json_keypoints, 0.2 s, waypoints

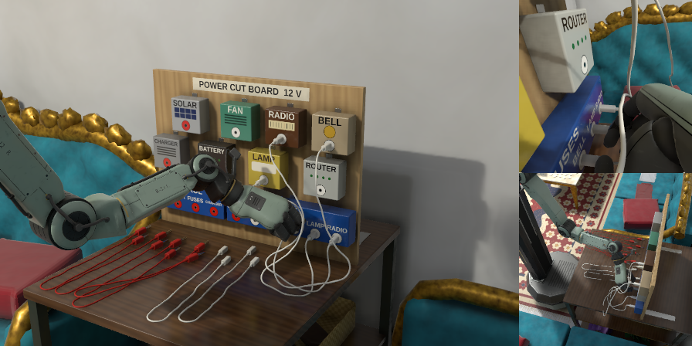R 764 -263 100, 64 -8 -76, -9 -100 2, 4, tips 22 40 128, 24 73 130, 8 52 86, -13 48 82. Base. Camera -472 -949 694, 81 50 -31, 52 -85 -1
{"arm": {"points": [686.7, -254.2, 191.0, 765.2, -251.8, 99.5, 762.9, -275.2, 100.0], "thumb": [22.5, 40.0, 128.5], "index": [24.1, 73.2, 130.1], "middle": [8.3, 52.0, 86.1], "ring": [-13.3, 48.3, 82.2]}, "base": [0.0, 0.0, 0.000]}

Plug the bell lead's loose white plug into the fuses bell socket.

{"arm": {"points": [642.0, -255.5, 202.9, 718.7, -252.2, 109.9, 716.9, -275.6, 110.5], "thumb": [22.3, 40.3, 128.5], "index": [24.1, 72.9, 130.3], "middle": [8.3, 52.1, 88.9], "ring": [-13.3, 48.5, 80.6]}, "base": [-0.1, 0.0, -0.001]}
